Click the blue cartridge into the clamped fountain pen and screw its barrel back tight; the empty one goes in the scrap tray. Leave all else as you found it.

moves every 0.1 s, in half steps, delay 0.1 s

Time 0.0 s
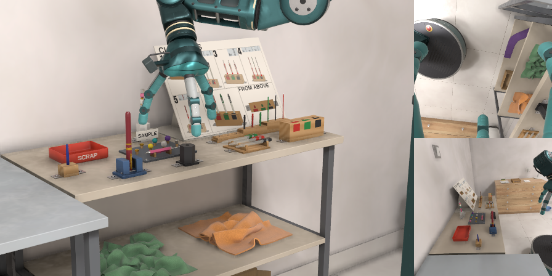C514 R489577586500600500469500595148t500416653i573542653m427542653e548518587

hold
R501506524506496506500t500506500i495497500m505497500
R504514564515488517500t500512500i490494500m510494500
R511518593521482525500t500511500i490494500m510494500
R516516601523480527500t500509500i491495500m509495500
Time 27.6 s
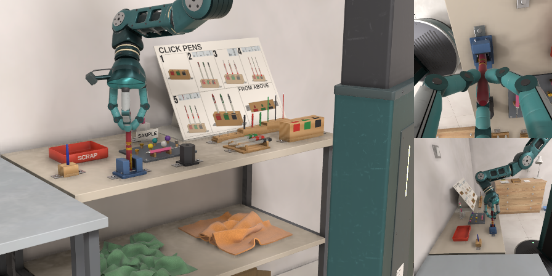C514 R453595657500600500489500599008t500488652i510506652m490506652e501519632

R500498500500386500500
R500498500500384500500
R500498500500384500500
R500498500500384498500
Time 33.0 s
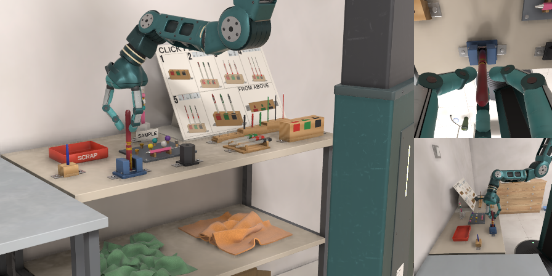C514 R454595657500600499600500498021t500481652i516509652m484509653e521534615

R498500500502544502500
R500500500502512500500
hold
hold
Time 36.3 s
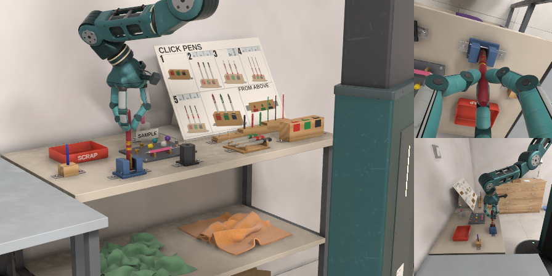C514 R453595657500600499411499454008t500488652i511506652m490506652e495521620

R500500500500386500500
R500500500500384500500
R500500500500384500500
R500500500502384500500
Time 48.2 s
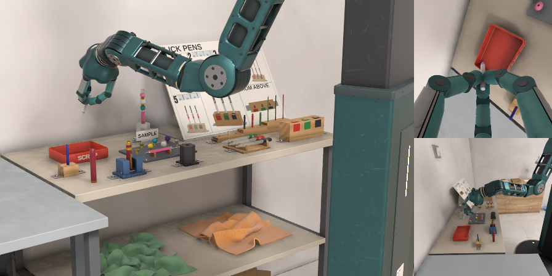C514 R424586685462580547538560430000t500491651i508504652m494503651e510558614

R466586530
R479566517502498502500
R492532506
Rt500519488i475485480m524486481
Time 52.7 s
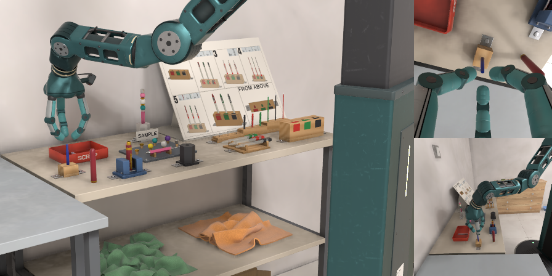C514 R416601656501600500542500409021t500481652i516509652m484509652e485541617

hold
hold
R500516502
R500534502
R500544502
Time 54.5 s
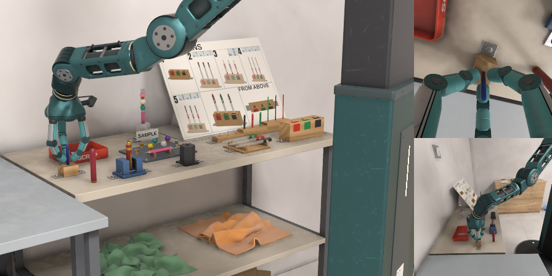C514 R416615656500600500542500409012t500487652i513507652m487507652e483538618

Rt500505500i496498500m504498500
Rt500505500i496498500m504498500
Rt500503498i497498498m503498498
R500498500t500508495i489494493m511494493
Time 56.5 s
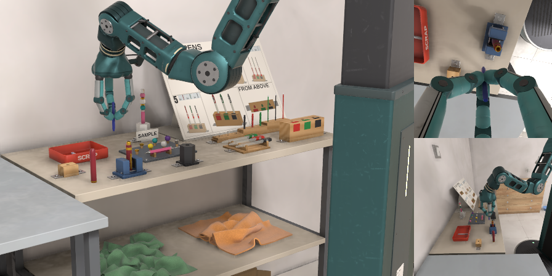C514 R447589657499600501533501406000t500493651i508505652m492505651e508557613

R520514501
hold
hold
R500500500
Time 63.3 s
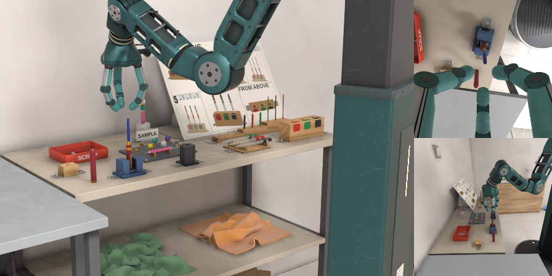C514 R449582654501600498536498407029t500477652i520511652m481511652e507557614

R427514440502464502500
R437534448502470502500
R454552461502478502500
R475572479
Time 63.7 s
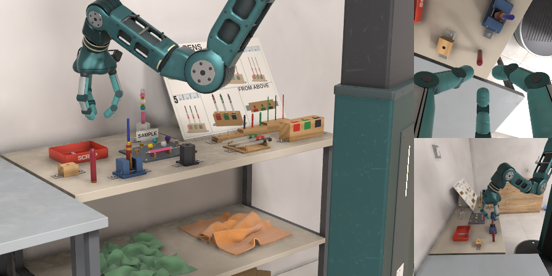C514 R436586643501600500556499417029t500477652i520511652m480512652e503555610

R492578492
R500552500500500502500
hold
R500502502
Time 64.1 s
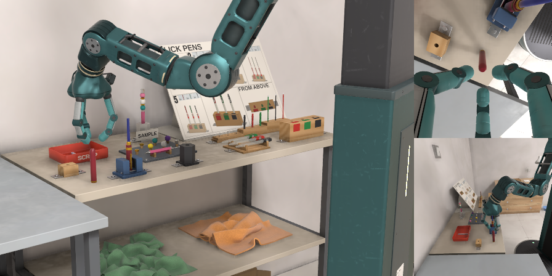C514 R434599641501600500558500419029t500477652i520511652m480512652e505557608

hold
R500504500
R500518500
R500534500
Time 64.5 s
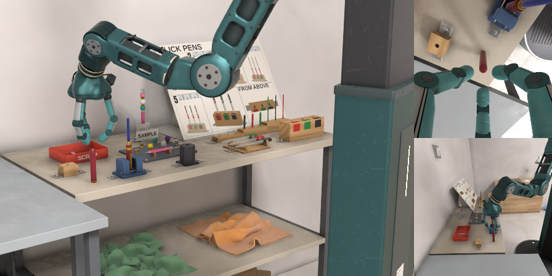C514 R434599641500600500558500419029t500477652i520511652m480512652e505557608

R500548500
R500552500
R502556500
R502552500
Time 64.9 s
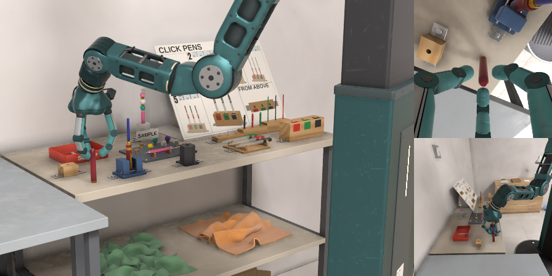C514 R434609641501600500558500419029t500477652i520511652m480512652e506557608

R502534500
hold
hold
hold
hold
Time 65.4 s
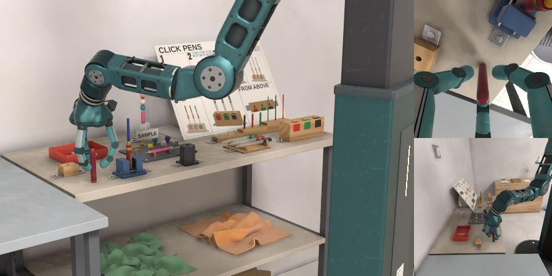C514 R434615641500600500558500419029t500477652i520511652m480512652e507558607

Rt500502500i498499500m502499500
Rt500504500i496498500m504498500
Rt500504500i496497500
Rt500504500i496497500m504498500
Rt500504500i495497500m504498500
Rt500504500m504498500
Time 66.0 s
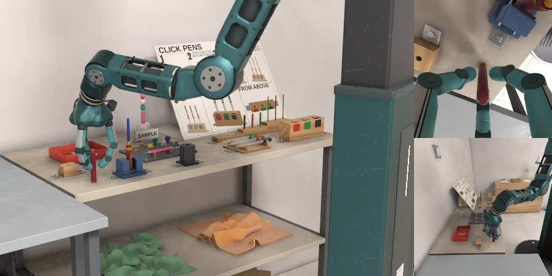C514 R434615641500600500558500419021t500481652i516509653m484509652e507558607

Rt500504500i495497500m504498500
Rt500504500i495497500m504498500
Rt500505500i495497500m504498500
Rt500503499i496497498m504498498
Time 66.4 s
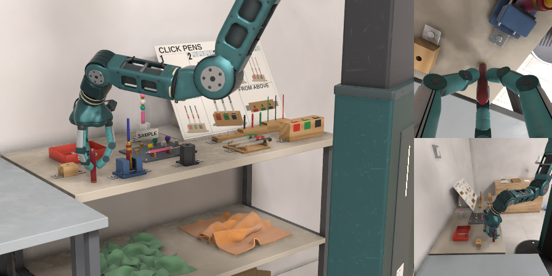C514 R434615641500600500558500419012t500486653i511507653m487507653e507558607

Rt500507496i490494493m510494494
Rt500511493i484491489m516491490
R498500500t500512493i484491489m516491490
R498492500e500492500
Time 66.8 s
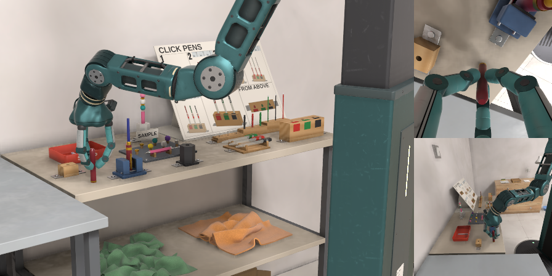C514 R434615641500600500558500419009t500487652i510506652m489507652e507558607

R500478500e500478500
R500462500e500464500
R500450500t500507496i490494494m510494494e500458500
R500446500e500458500
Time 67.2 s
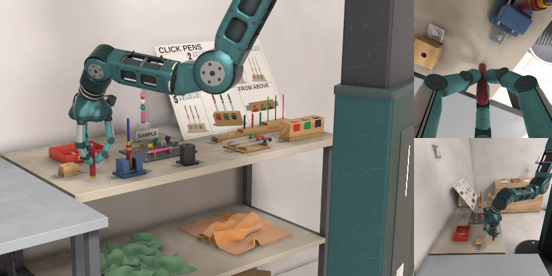C514 R434611641500600500558500419008t500487652i510506652m489507652e507554607

R500452500e500458500
R502458500e500458500
R500460500e500458500
R500460500e500458500
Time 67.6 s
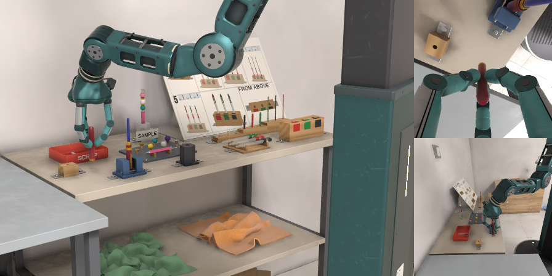C514 R434600641500600500558500419009t500487652i510506652m489507652e507545607

R500460500e500458500
R500458500e500458500
R500458500e500458500
R500462500e500458500
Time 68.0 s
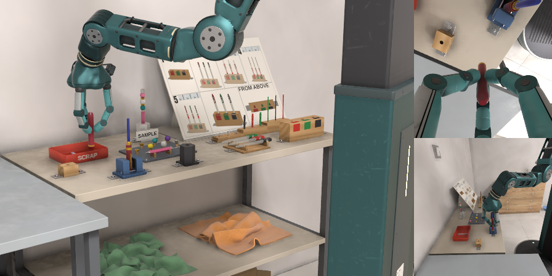C514 R434592641500600500558500419009t500487652i510506652m489507652e507537607

R500474500e502460500
hold
hold
hold
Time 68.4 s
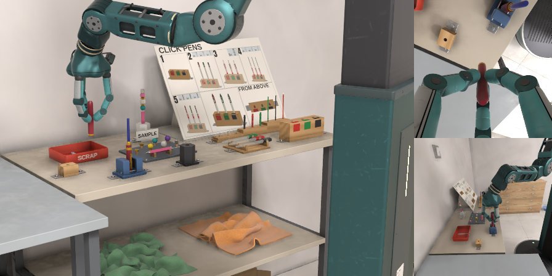C514 R434586641500600500558500419009t500487652i510506652m489507652e507529607

hold
hold
R506458504
R515424511
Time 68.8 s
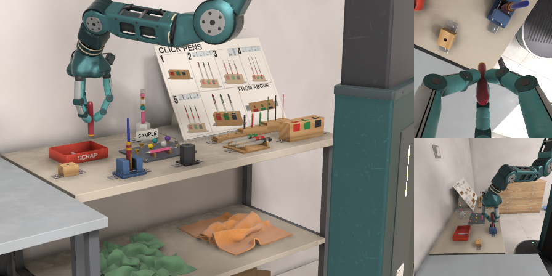C514 R434586641500600500558500419009t500487652i510506652m489507652e507530607

R540432532500496500500t500508496i489493493m511493493
R565468552500492500500t500510496i487492492m512492493
R581492565500490500500t500511495i485491491m514491491
R579500562500492500500t500508496i490493493m510493494
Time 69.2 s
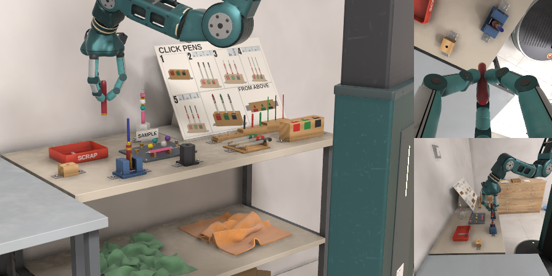C514 R443575649500600500561500421009t500487652i510506652m489506652e512531609

R558510545500494498500m510493494
R531514524m510493494
R512512509i489493494m510493494
hold
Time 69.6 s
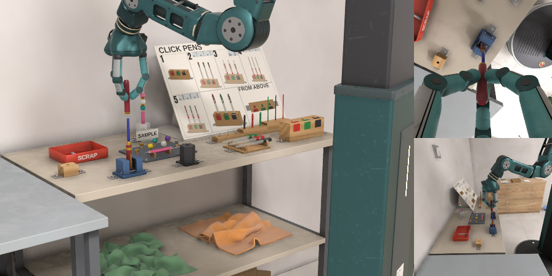C514 R453577657500600500564500423009t500487652i510506652m489506652e520534610

hold
hold
R500506500
R500512500500500498500
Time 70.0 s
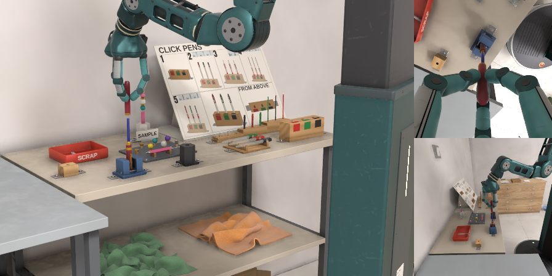C514 R454577657500600500564500423009t500487652i510506652m489506652e520534610

R500518498
R498520498
R500528500
R500534500m510493494
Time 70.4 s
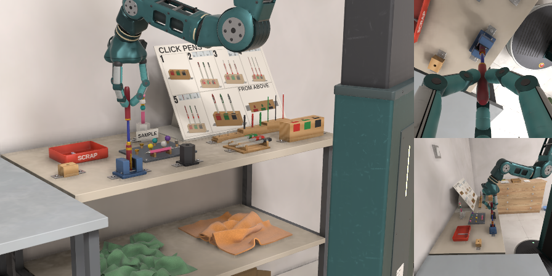C514 R453581656501600500564499423009t500487652i510506652m489506652e520534610

R502536500m510493494
R502536500m510493494
R500538500m510493494
R500536500m510493494
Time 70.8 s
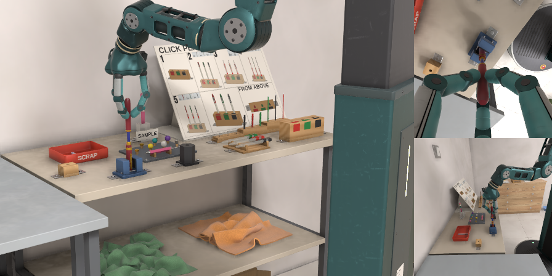C514 R454589657502600500564499423009t500487652i510506652m489506652e521534609

R500526500m510493494
R500514500m510493494
R500508500m510493494
R500508500i489493493m510493494
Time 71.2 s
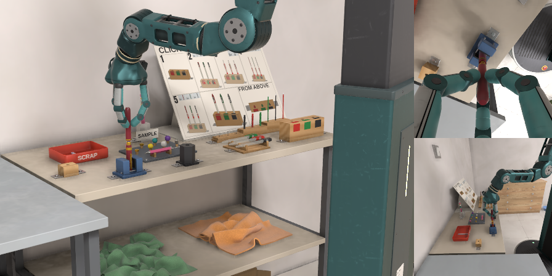C514 R454593657501600500564499423009t500487652i510506652m489506652e521534609

R500508500i489493493m510493494
R500508500m510493494
Rt500507497i489493494m510493494
R500504500t500508496i488492493m511492493
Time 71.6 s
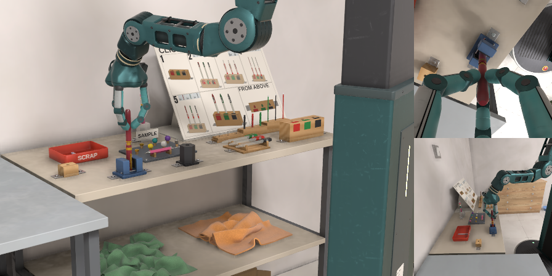C514 R454595657501600500564499423009t500487651i510506652m489506652e521534609

Rt500510495i486491491m513491492
Rt500511494i485490490m514490491
Rt500512494i483489489m515489490
Rt500513494i483489489m516489489
R500504500500506502500i483489489m517489489
R500504500500540502500i483489488m517489489
R500504500500580500500i482489488m517489489
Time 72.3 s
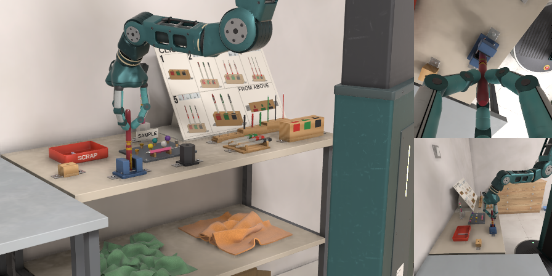C514 R454595657500600500561500421008t500488652i510506652m489506651e521534609

R498504500500604500500t500513493i483489488m516489489
R498504500500610500500i483489489m516489489
R498504500500612500500i483489489m516489489
R498504502500612498500i483489489m516489489
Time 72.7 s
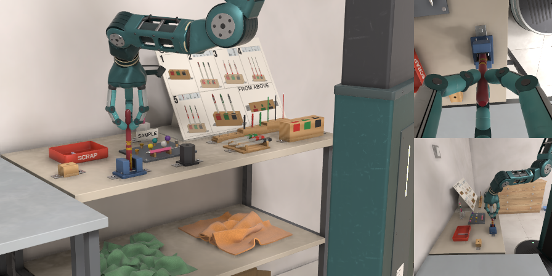C514 R454595656499600500495500400008t500488652i510506652m489506651e514532610

R498504502500612498500i483489489m516489489
R498504502500612498500i483489488m516489489
R498504502500612500500i483489488m516489489
R498504502500612500500i483489489m516489490
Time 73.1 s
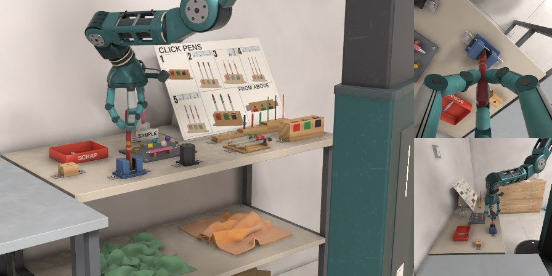C514 R453595656500600500426500433008t500488651i510506652m489506651e500524616

R500504502498612498500i483489489m516489490
R500502502498612498500i483489489m516489490
R500502502498612500500i483489489m516489490
R500504502500612500500i483489489m516489490
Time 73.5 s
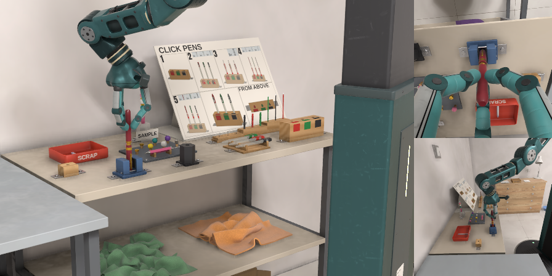C514 R453595656500600501400500504008t500487652i510506651m489506651e489513626

R500502502498612500500i483489489m516489490
R500502502498612500500i483489489m516489490
R500504502498612500500i483489489m516489489
R502504502500612500500i483489489m516489489
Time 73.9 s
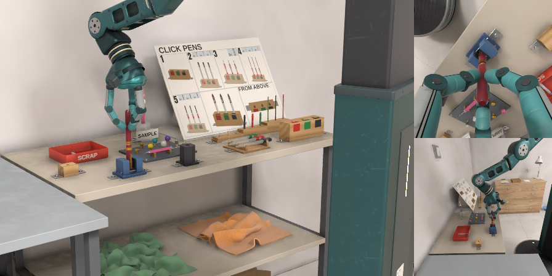C514 R453595657500600501432500573008t500487652i510506651m489506651e488506635

R502504502500612502500i483489490m516489490
R502504502500612502500i483489490m516489490
R502504502498612502500i483489489m516489490
R502504500498610502500i483489489m516489490
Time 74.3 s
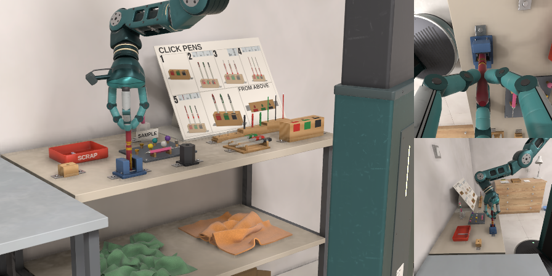C514 R453595657500600501503499600008t500487652i510506652m489506651e500517633

R502504500500612500500i483489489m516489490
R502504500500612500500i483489489m516489490
R502504500500612502500i484489489m516489489
R500504500500606502500i484489489m516489489
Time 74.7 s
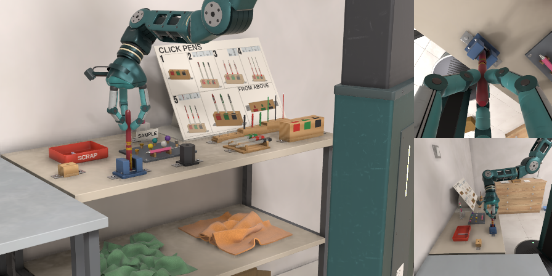C514 R453595657501600500573499569008t500487652i510506652m489506651e512527625

R500504498500572502500i484489489m516489489
R500504498500532502500i484489489m516489489
Ri483489489m516489490
Ri483489489m516489490
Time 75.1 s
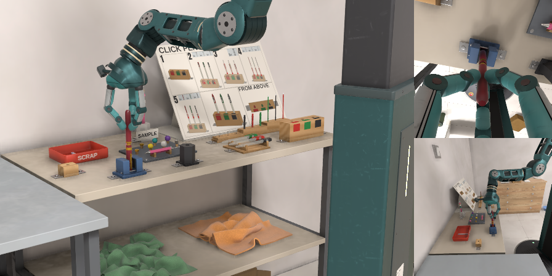C514 R453595657500600500594500533008t500487652i510506652m489506651e518531618

R498500500i484489489m516489490
Ri484489489m516489489
Ri484489489m516489489
Ri484489489m516488489
R500500500i484489489m516488489
Ri484489489m516488489
Ri484489489m516489489
Ri484489489m516489489
Ri484489489m516488489
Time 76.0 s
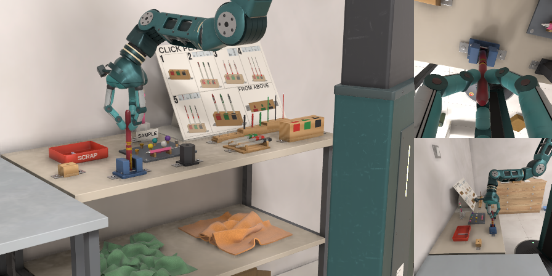C514 R453595657500600500594500533009t500487652i510506652m489507652e519532618

Rt500507497i491494495m508494495
R500504500t500501500i499500500m501500500
Rt500499500i501500500m499500500
R500504498500500498500t500498500i501501500m499501500
R500504500500476498500t500498499i502501499m499501499
R500502500500434498500t500497500m498501500
R500500502500400500500i502501500m498501500
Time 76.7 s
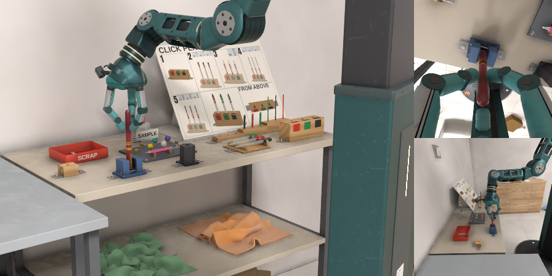C514 R454596657501600500590500544013t500485652i512507652m487507651e518531619

R498498500500388500500
R498498500498386500500i503501500
R498498500498386500500i502501500m499501500
R500498500498384500500t500499500i502501500
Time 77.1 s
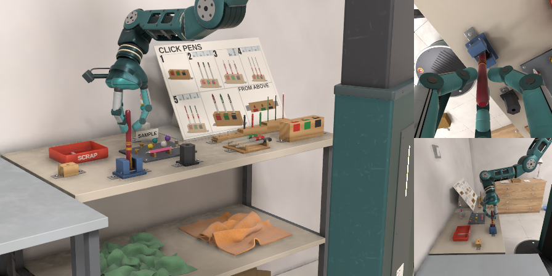C514 R453596657500600500533500594017t500483652i514508652m485508652e508524628

R500498500500384500500m499501501
R498496500500386498500
R498498500500386498500
R498498498500386498500
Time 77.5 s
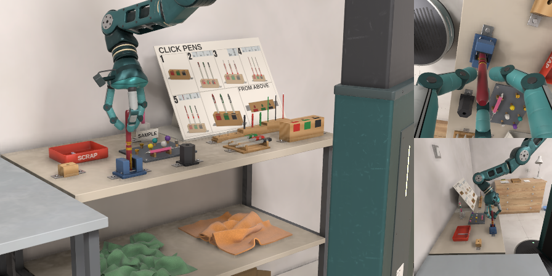C514 R453595657500600500454500589020t500482652i516509652m484509653e495513635

R500498498500386500500
R500498498500386500500
R500498498500386500500
R500498500500386500500
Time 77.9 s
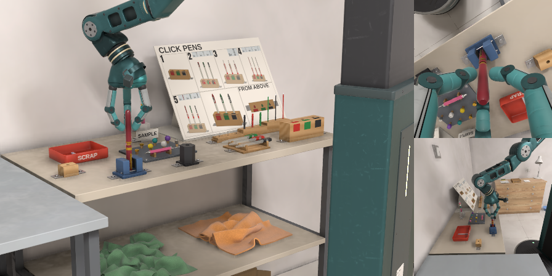C514 R453595657500600500404500528020t500482652i516509652m484509653e487508632

R500500500502386500500
R500500498502386500500
R500500498502386500500
R500500498502386500500
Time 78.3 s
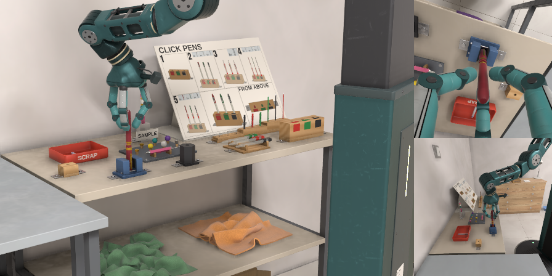C514 R453595657500600499414500450020t500482652i516509652m484509653e494519621

R502500498500386500500
R502500500500386500500
R502500500500386500500
R500500500500386502500
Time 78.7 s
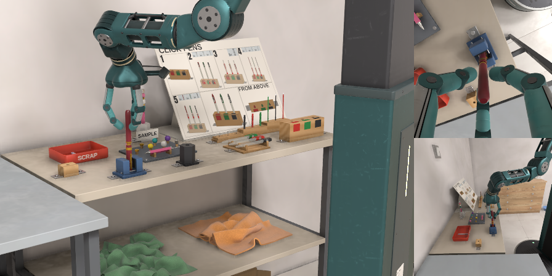C514 R453595657501600499477500403020t500482652i516509652m484509653e507528613

R500500500500386502500
R500498500502410502500
R500498500502454502500
hold
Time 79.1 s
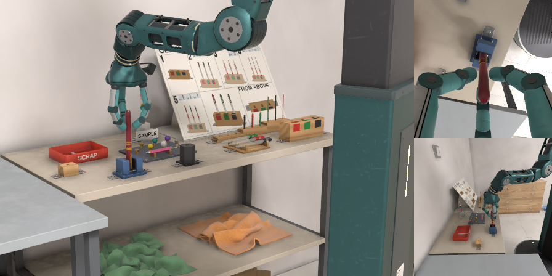C514 R453594657501600500544500410020t500482652i516509652m484509653e518533609

hold
R500502500500500500500
hold
hold
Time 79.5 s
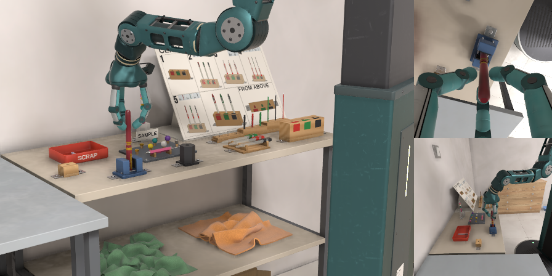C514 R453594657500600500546500411020t500482652i516509652m484509653e519534609

Rt500504501i496498501m505497500
hold
Rt500504500i496498500m505497500
Rt500506500i494497500m505497500
Ri497498499m501500499
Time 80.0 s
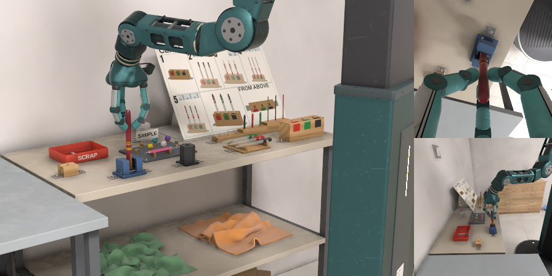C514 R453594657500600500546500411013t500486653i513507653m488507653e519534609

R502500500500508500500t500502499i496498498m505497498
R502500500498544500500t500507495i488493493m512493493
R500502498498582500500t500511493i485492490m517491490
R500500500500604500500
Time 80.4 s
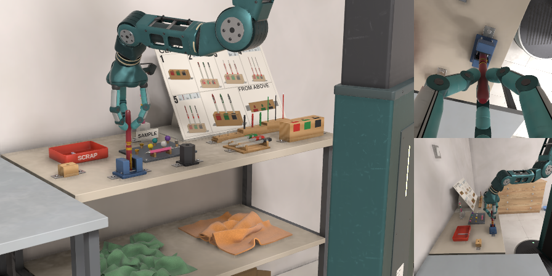C514 R454594657500600500535500406010t500487653i511506653m489507653e518533609

R500500500502610498500t500513493i485491490m517490489
R500498500500610498500t500514492i483490489m519489487
R500498500500610500500t500515492i482490489m520488487
R500498500500610500500
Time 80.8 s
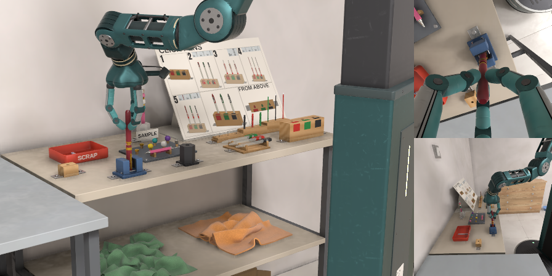C514 R453595656500600500462500408008t500488652i510506652m489506653e506528613

R500498500500610498500t500514492
R500498500500610498500
R500498500500610500500
R500498502500610500500
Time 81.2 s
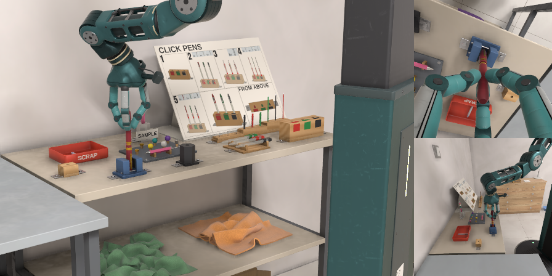C514 R453595657500600500408500461008t500488652i511506652m489506652e494519621

R500498502498610500500
R500498500500610500500
R500498500500610500500
R500498502500610500500
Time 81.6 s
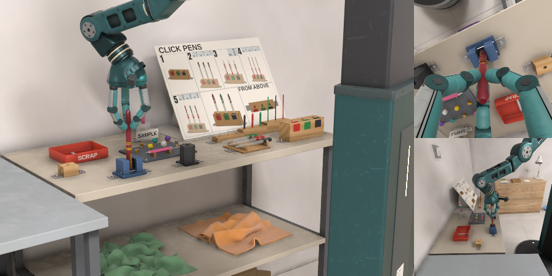C514 R453595657500600500407500537008t500488652i511506652m490506652e487508631

R500498502500610502500
R500498500500610502500
R500498500500610502500
R500498502500610502500
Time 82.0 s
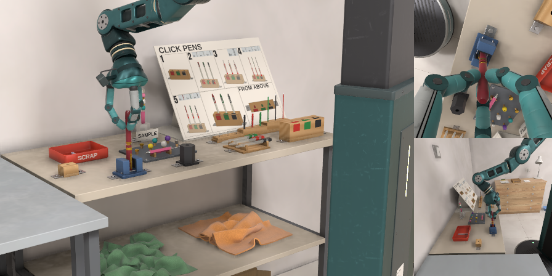C514 R453595657500600501460499592008t500488652i511506652m490506652e494513634

R500498502500610502500
R500498500500610502500
R500498500500612502500
R500498500500610500500
